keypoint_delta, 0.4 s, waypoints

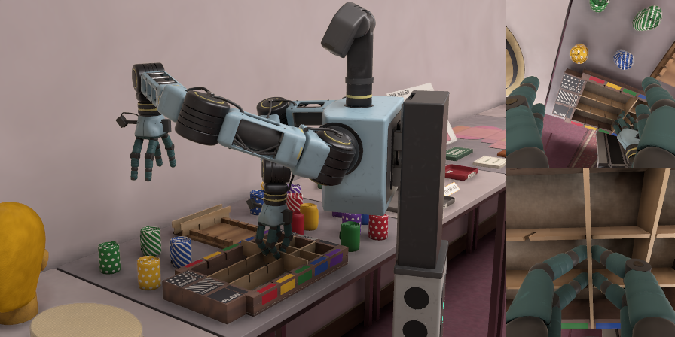R 42 661 1662, -3 100 2, 66 1 75, 0, tips 19 -8 131, 19 6 131, -19 7 130, -19 -8 130. L -247 420 1610, 0 100 0, 33 0 95, 112, tips 19 66 131, 19 -66 131, -19 -66 131, -19 66 131. Base. Camera 1536, 0 25 97, 100 2 0

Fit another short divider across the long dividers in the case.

R496517502506500496506500496t500515493i500476486m500482490r500519490 L501499500499501499499501499 B500500500
